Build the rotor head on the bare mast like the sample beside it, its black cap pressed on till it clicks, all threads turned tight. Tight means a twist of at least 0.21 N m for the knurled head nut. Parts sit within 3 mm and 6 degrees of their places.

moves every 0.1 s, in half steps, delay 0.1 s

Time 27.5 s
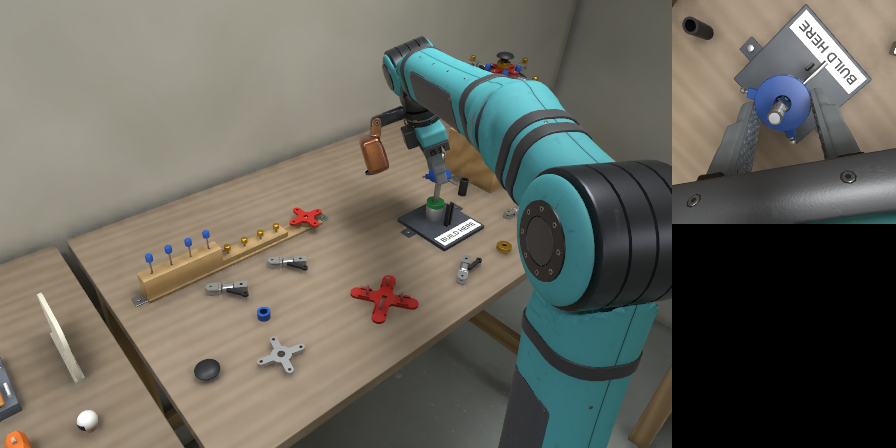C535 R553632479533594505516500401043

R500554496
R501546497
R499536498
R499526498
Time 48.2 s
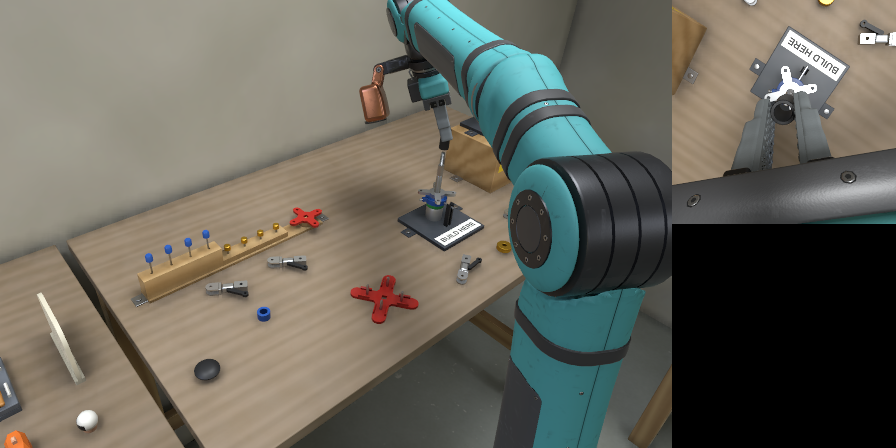C535 R554609479534594496491500400018

R499546498
R498544496
R498540496
R500540496
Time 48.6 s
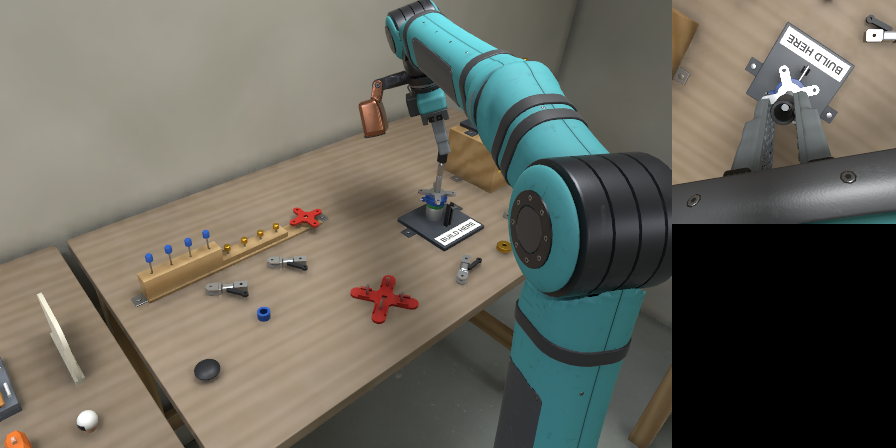C535 R554617479534594496491500400018

R501542497
R501544497
R499542498
R498546496
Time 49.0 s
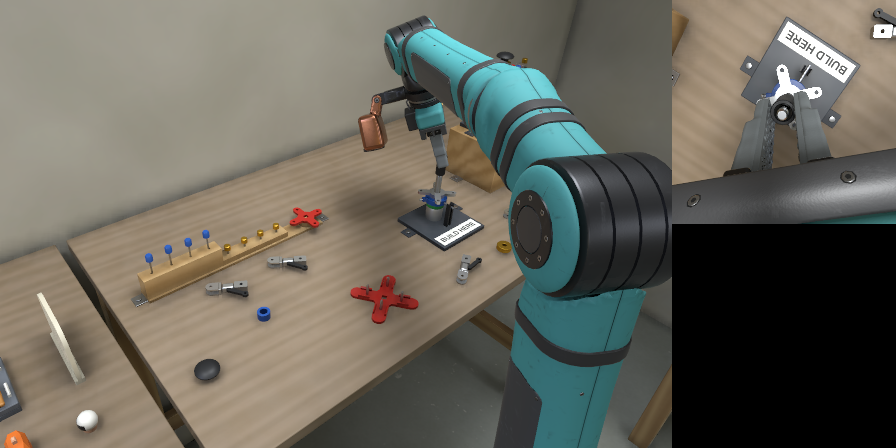C535 R554624479534594496491500400018

R498550496
R500546496
R501532497
R501516497
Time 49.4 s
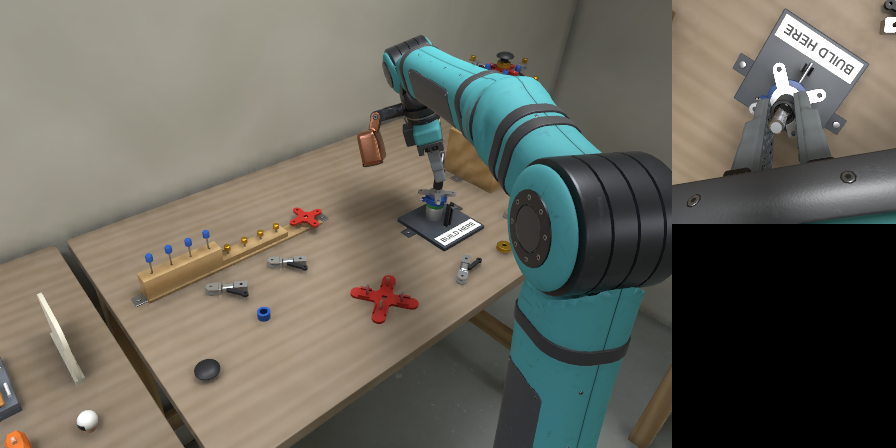C535 R554632479534594497491500400018

hold
R499500498
hold
hold
R499498498500500500510
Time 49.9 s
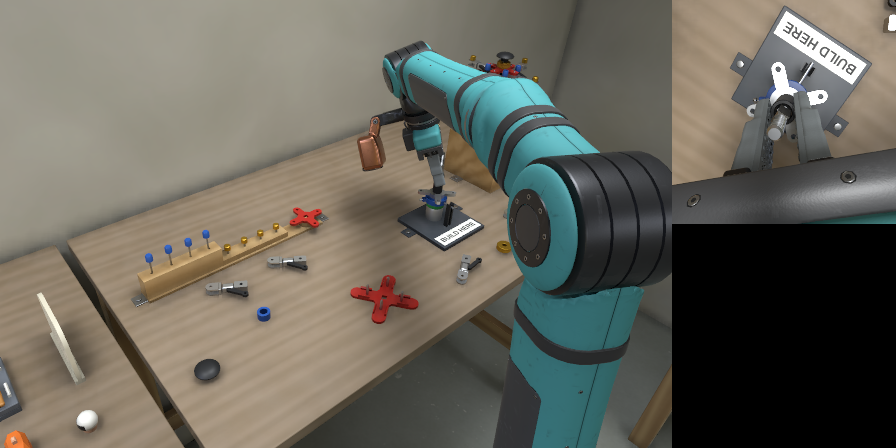C535 R554633479534594496491500400018

hold
hold
R500496496
hold
hold
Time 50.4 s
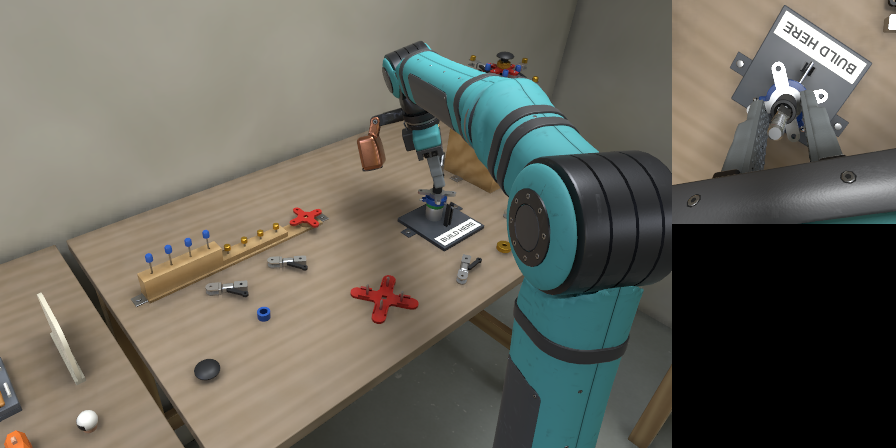C535 R554633479534594496491500400028

hold
R499476498
R499450498
R499414498
R499392494500500500509
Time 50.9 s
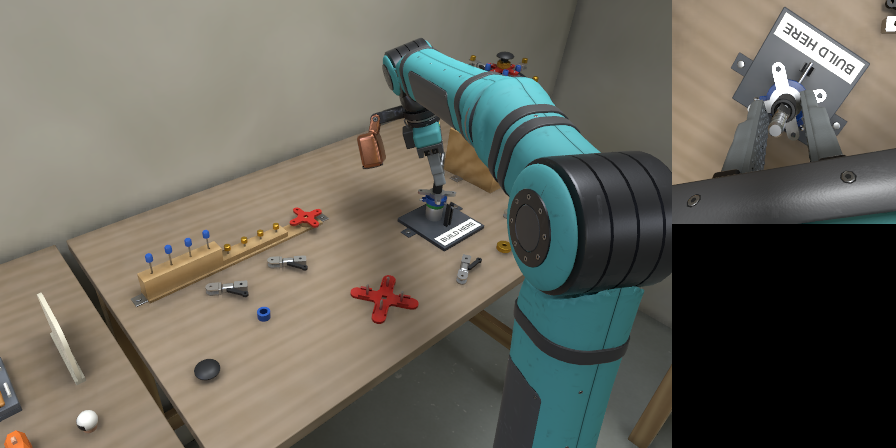C535 R554629479534594496491500400028

R493394479
R482412456501496502517
R463440418501488506500
R447464384501478511516
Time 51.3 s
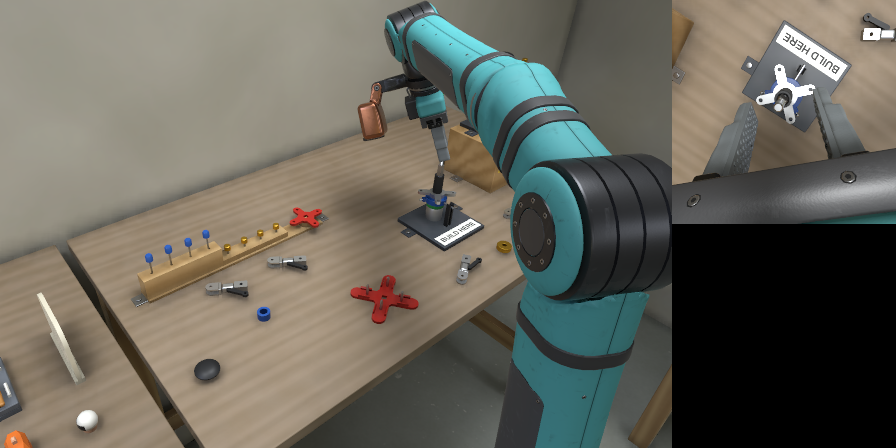C535 R553613475533594497492500400053

R436482360500470515500
R431492349498464521507
R429496350497462523500
R430500352496460524500
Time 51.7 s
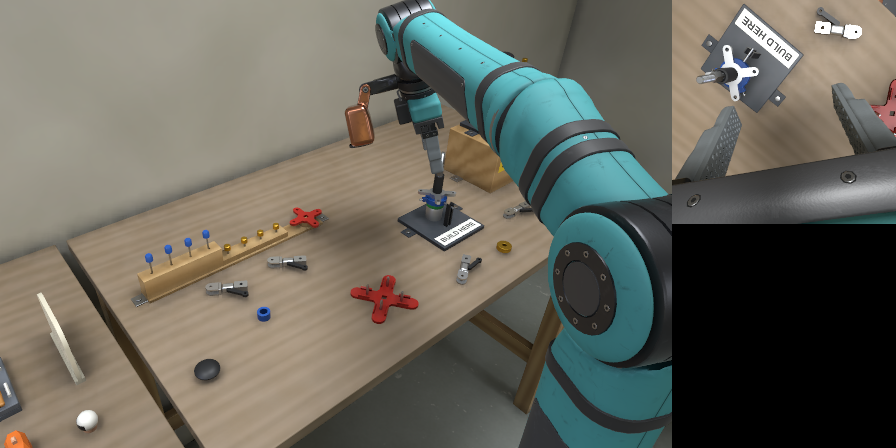C535 R543610454526597502508500400076

R437502366497464521500
R447510384496468520500
R456526404495472518500
R463550420494472516500
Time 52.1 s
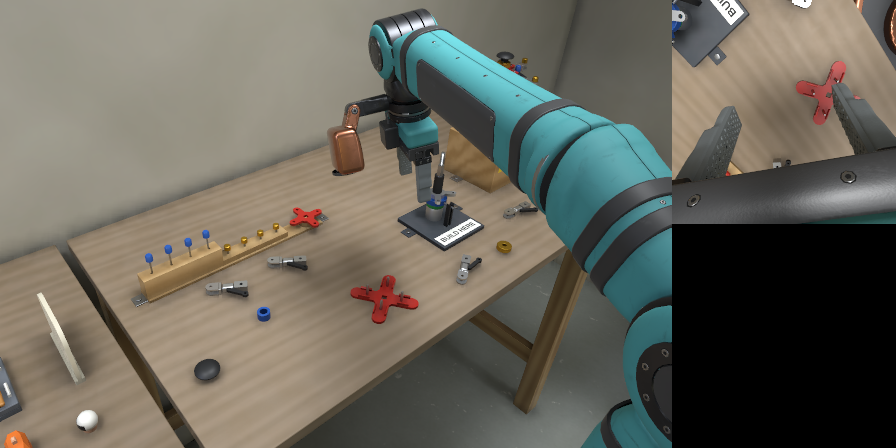C535 R533611433514599504528500404076

R470578435492472517500
R476600447492470517500
R483620462494474516500
R490628474495478513500
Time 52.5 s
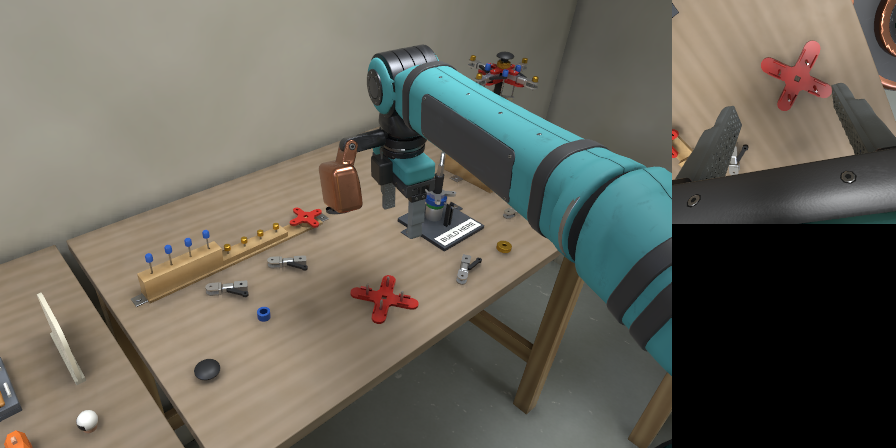C535 R528624423505600502543500410076

R495614485497486508500
R498588492
R500552496
hold
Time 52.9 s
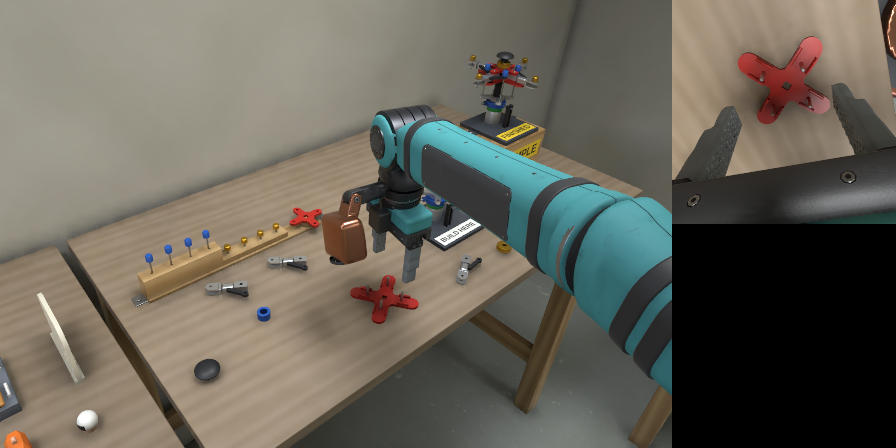C535 R527642420501600500550500414076

hold
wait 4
R503498501
hold
hold
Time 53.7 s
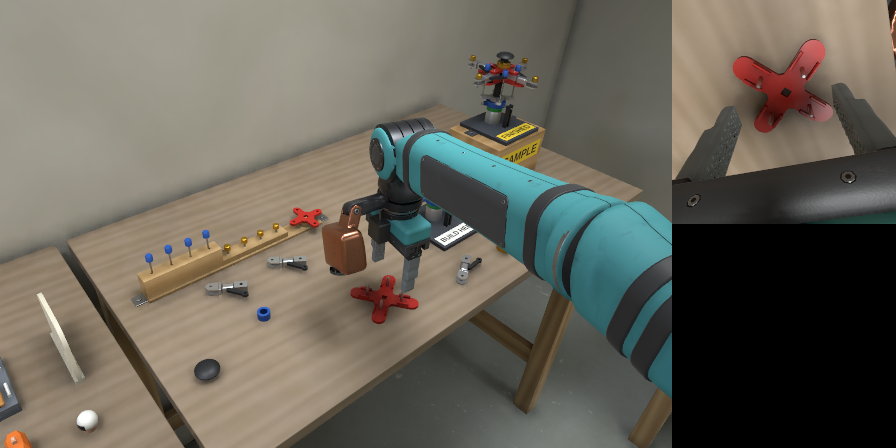C535 R527643421500600500550500414076

hold
hold
R492526493
R486554489
R483570488498498501500
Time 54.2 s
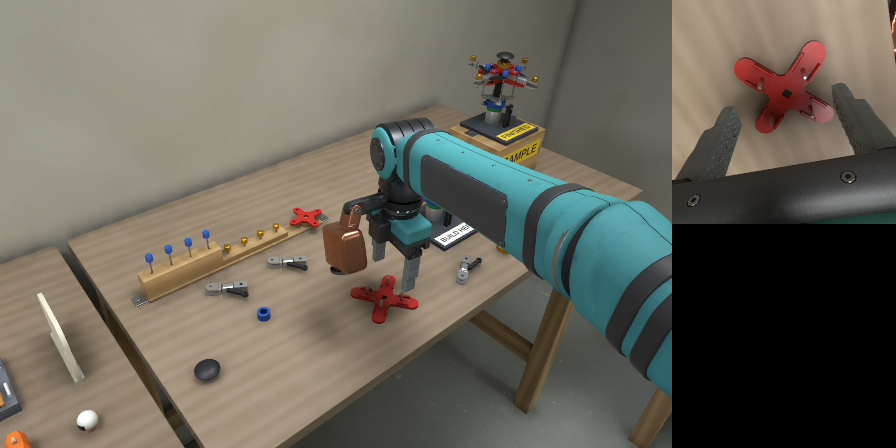C535 R526645420500600500550500413076

R487564491
R493546494
R498530496
hold
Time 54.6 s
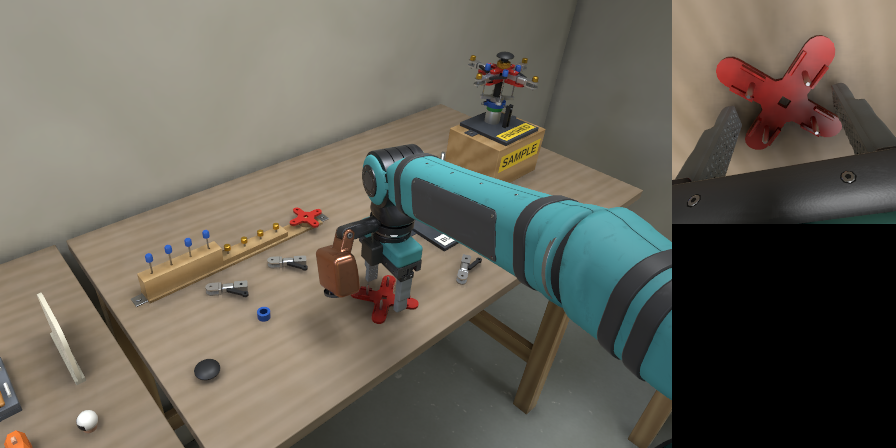C535 R524655419500600500551500414076

hold
hold
R500498500502500499460
R500498500502500499460
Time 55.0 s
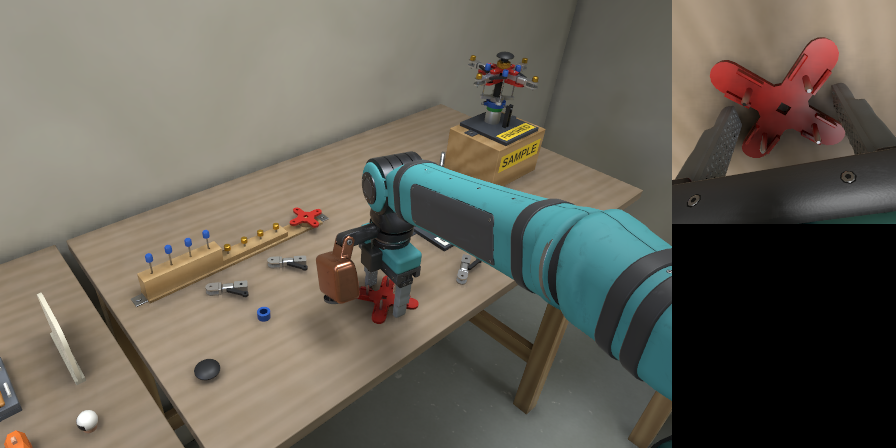C535 R524657419500600500551500414076

R501498497500500500460
R501498497500500500460
R501498497501500502490
R502498499500500500490
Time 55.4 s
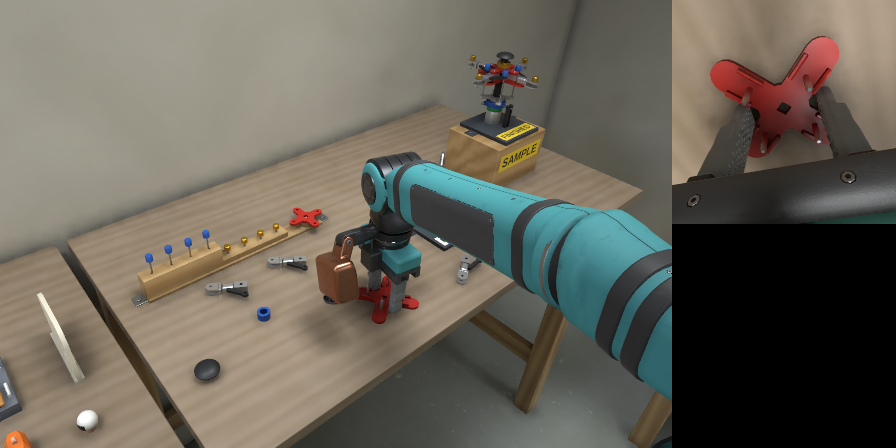C535 R524657419500600500551500414052

R502498499500500500490
hold
hold
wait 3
R499468498
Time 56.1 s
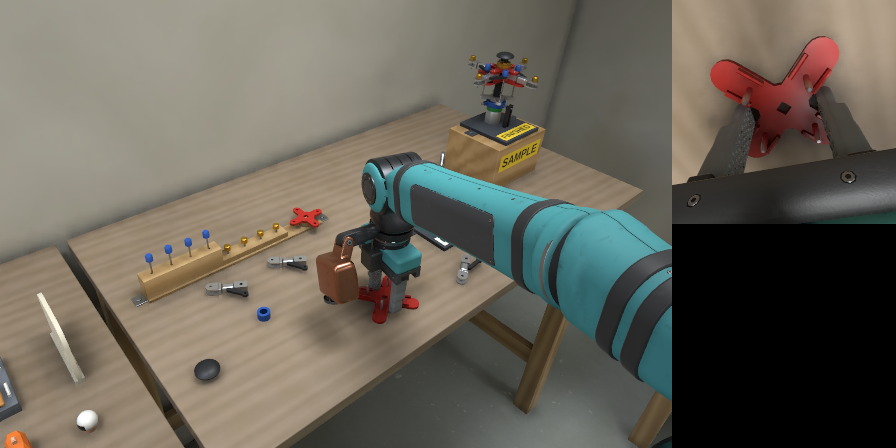C535 R524657419500600500551500414052

R500434500500502500500
R501388502501508502500
R504360505500514500500
R508344512500522500500
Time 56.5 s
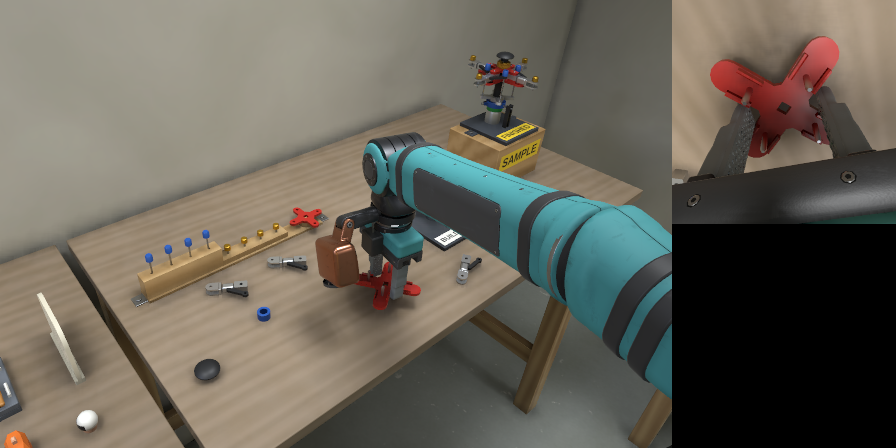C535 R524643420500600500548500412052

R511342519500528500500
R518356529500530500500
R523374540500528500500
R528402551500526500500
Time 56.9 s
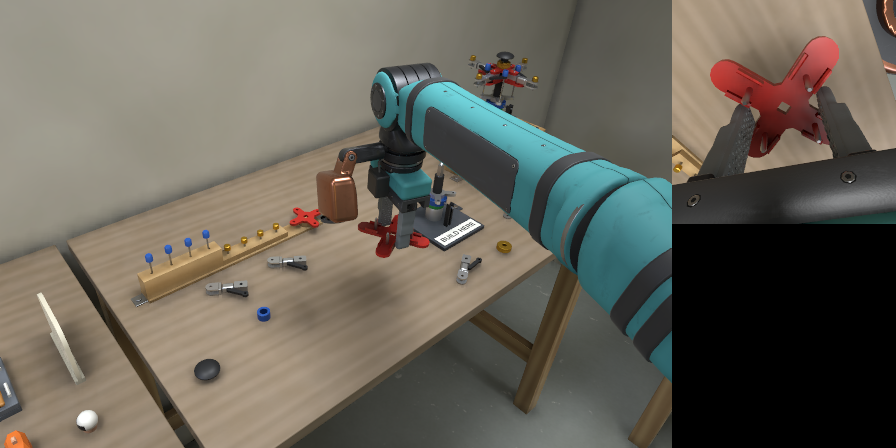C535 R527619424500600500534500406052

R534426564500524500500
R541454580500524500500
R552476599499526498500
R561490619499530498500
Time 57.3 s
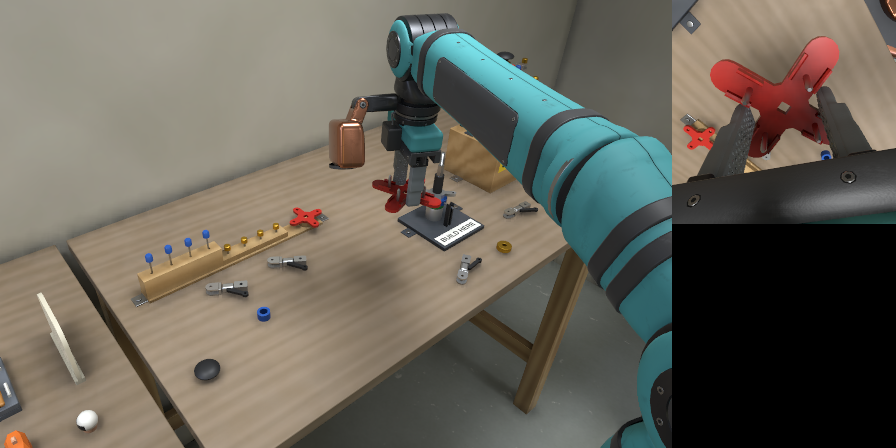C535 R532610436499600500521500402052

R569496636501534497500
R573498645502536499500
R576500646502536499500
R574504642502530499500
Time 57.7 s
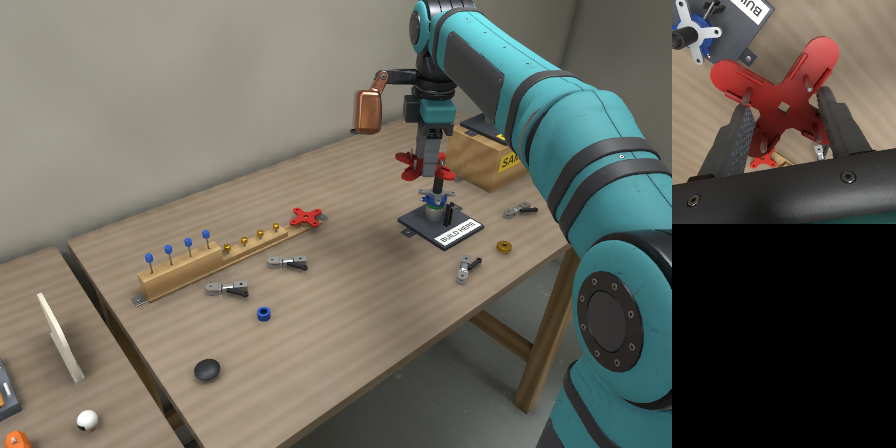C535 R543610458500600499502499400052

R569508631502522499500
R554516603502512499500
R536522569502506499500
R518518536
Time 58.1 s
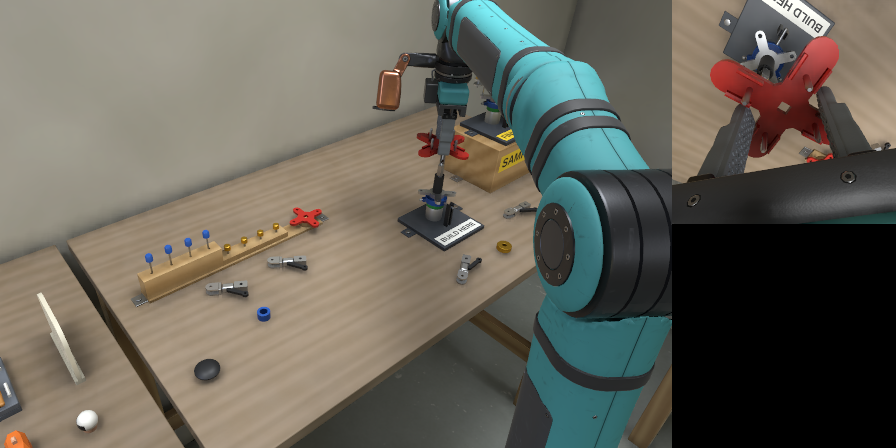C535 R553612477500600499492499400052

R507510515
hold
hold
hold
hold
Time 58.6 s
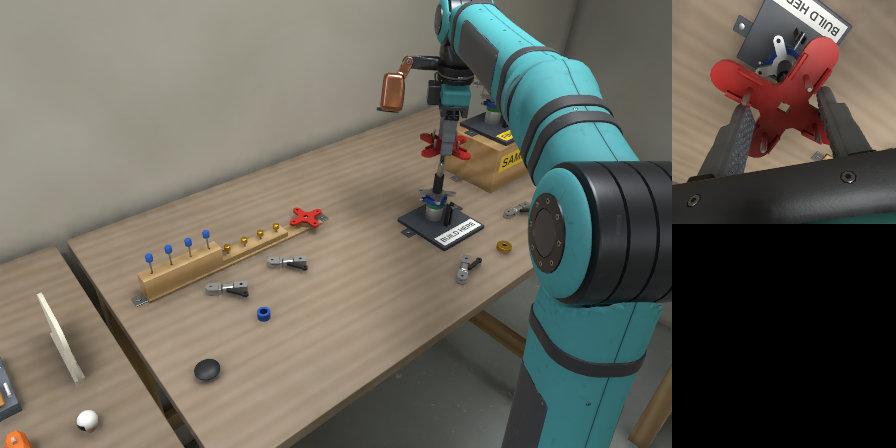C535 R554614479500600500492500400052

hold
R498496496
R498496495
hold
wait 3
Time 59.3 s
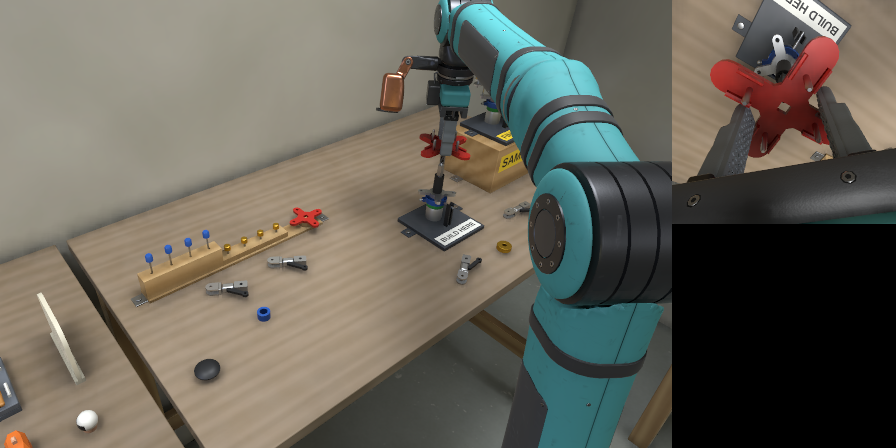C535 R554614479500600500492500400052

R501508497
R500520496
R500536496
R498542496
R499542498
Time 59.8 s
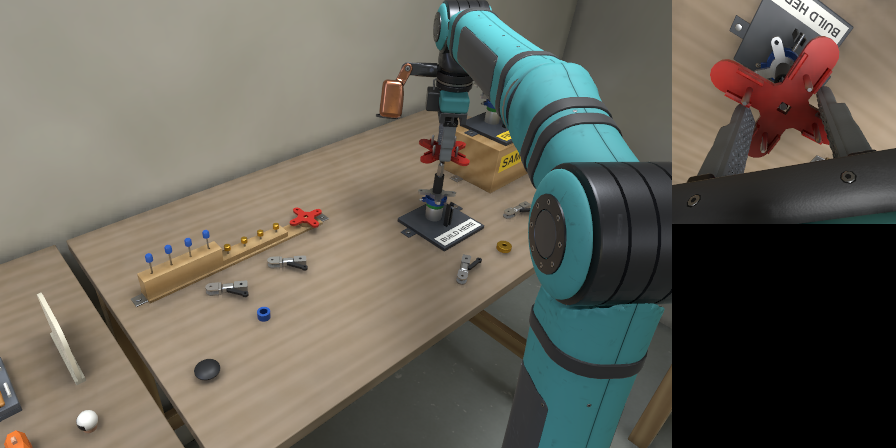C535 R554619479500600500492500400052

R499538498
R501536497
R501534497
R501530497
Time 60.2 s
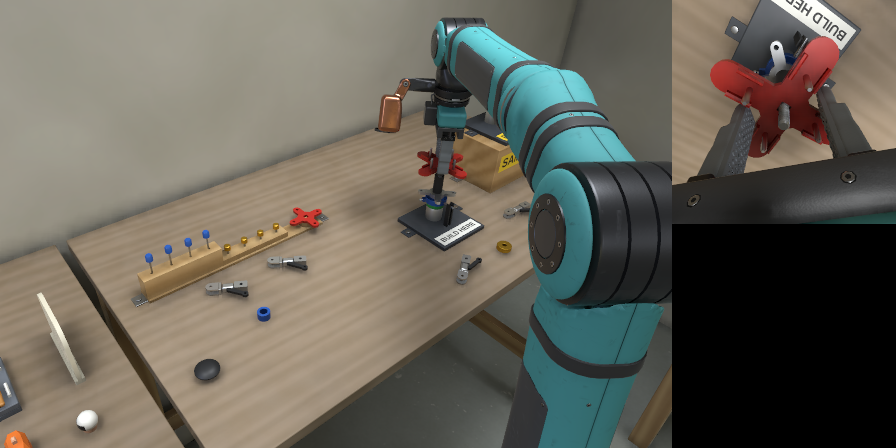C535 R554625479500600500492500400052

R499522498
R498512496
hold
hold
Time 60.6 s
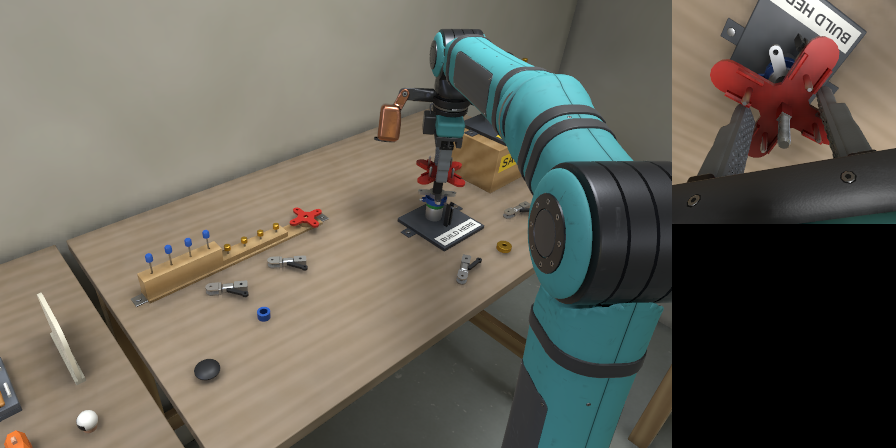C535 R554629479500600500492500400052

hold
R501498497500500500511
hold
R501498497
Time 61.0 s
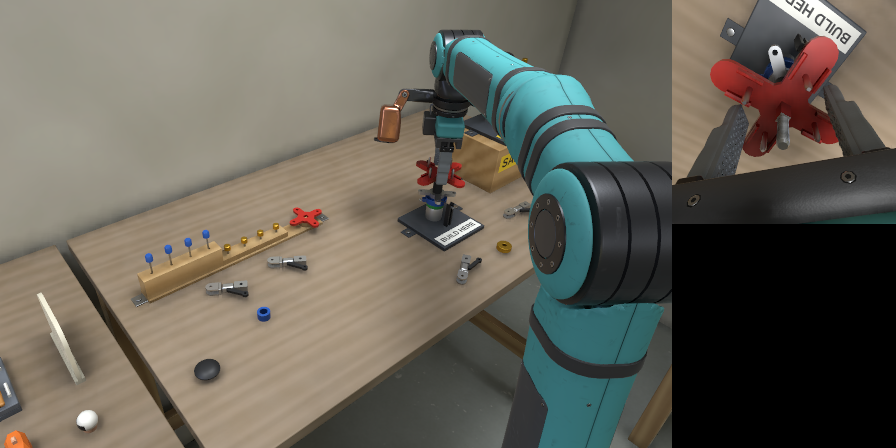C535 R554629479500600500492500400063

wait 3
R499474498
R499450498
R498424496
R495416494500502500496
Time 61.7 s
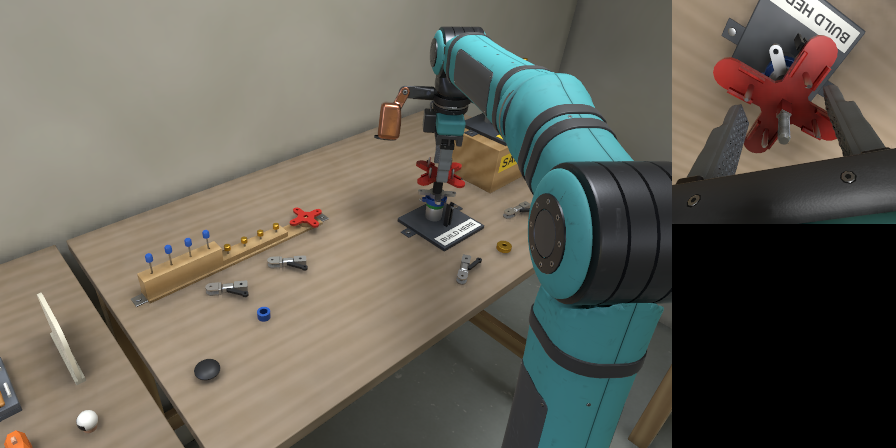C535 R554625479500600500492500400063

R478430475
R452450454500502500495
R421476424500502500500
R397496404500506500495
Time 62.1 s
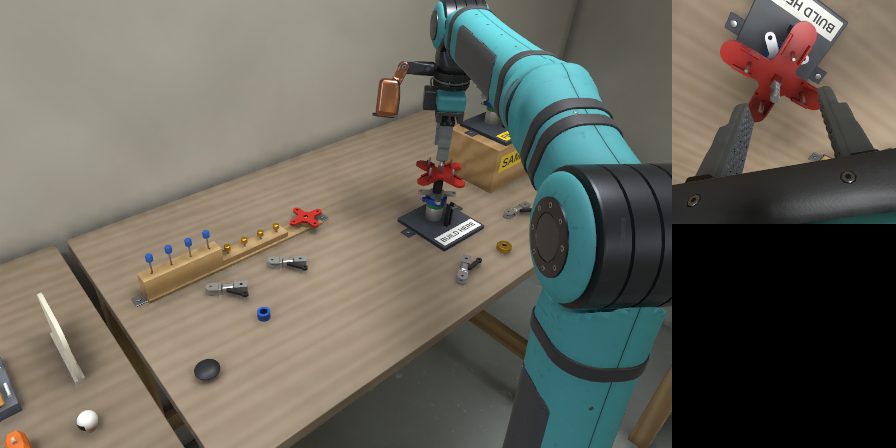C535 R549614475500600500491500400054

R382512391500508500500
R378520387500510500495
R377524385500512500500
R377526385500512500500
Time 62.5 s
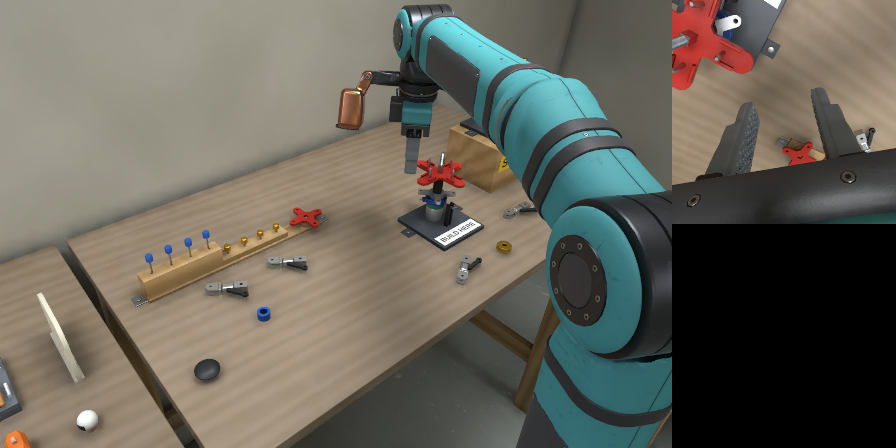C535 R531616458501600500486500401044

R377528385499514503500
R376530383499512503500
R377530385499512503500
R377532385501512502500
